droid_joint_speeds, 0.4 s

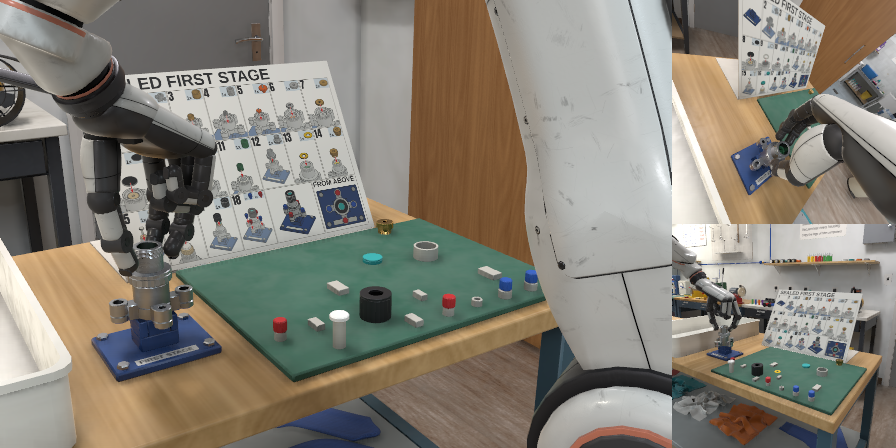R joints -18 13 101 -62 78 76, 623 52 125, 0 0 -100, 47 -89 0, 38, tips 21 37 176, 34 95 178, 8 96 178, -14 58 86, -31 57 77. Torso joints 448. Base. Camera -97 340 406, 75 -57 -32, -61 -80 0

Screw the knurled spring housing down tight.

[0.29, -0.40, 0.48, 0.66, -1.33, -1.15, 0.80, 0.000, 0.014, 0.000, 0.000, -0.009, 0.001, 0.000, -0.013, 0.000, 0.000, -0.004, 0.015, 0.000, -0.005, 0.014, 0.000, 0.000, 0.000, 0.000]
